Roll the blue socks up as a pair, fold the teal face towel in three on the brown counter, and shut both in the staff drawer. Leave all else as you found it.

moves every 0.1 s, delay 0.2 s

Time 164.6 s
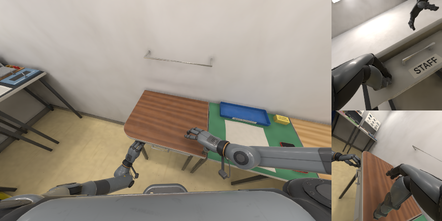C551 R537636307478594525435467568096t517487622i529606624m506607625r482607621e626542256 L461683327549524584488597479000t517460623i524448624m506451623r487453619e416617251 E498552

hold
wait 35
L494496494498502501500t500502501i500498501m500494502r499491503
L488492484497503502500t500522503i502477504m500476505r498473507
L485491476497503502500t500543502i504460503m500457504r496452503
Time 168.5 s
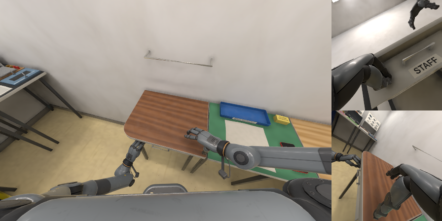C551 R537636307478594525435467568096t517487622i529606624m506607625r482607621e626542255 L461683327549524584488597479000t517460623i524448624m506451624r487452620e414616250 E498552

L485490474497503501500t500548498i504455499m500449499r496451498
L485490474498503501500t500535495i503465495e473483489
L486491475498504502500r499490498e476482491
L486490476498504502500r499489497
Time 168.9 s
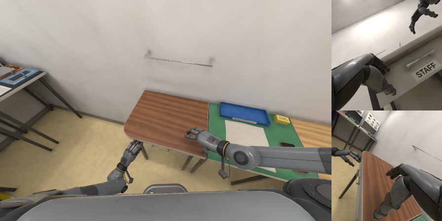C551 R538636307478594525435467568096t517487622i529606624m506607625r482607621e626542255 L455679317551530580484595475081t517502625i528406627m506404628r483404624e401609243 E498552

L486491477497503502500r499494498
L491495486r500497499
hold
L500500500
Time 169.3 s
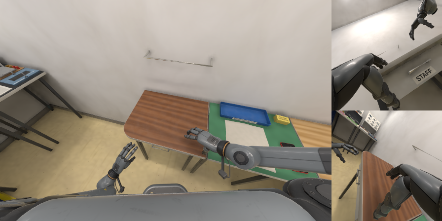C551 R537636307478594525435467568096t517487622i529606624m506607625r482607621e626542255 L449676307554535577480594471096t516513621i529394623m506393625r482392621e392602239 E498552

hold
hold
hold
hold
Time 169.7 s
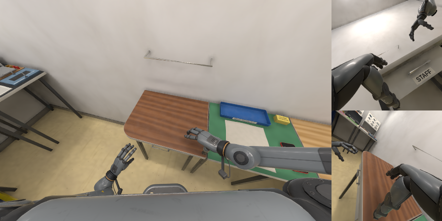C551 R537636306478594525435467569096t517487622i529606624m506607625r482607621e626542255 L449676306554535577480594472096t516513621i529394623m506393625r482393621e392602239 E498552

hold
hold
hold
hold
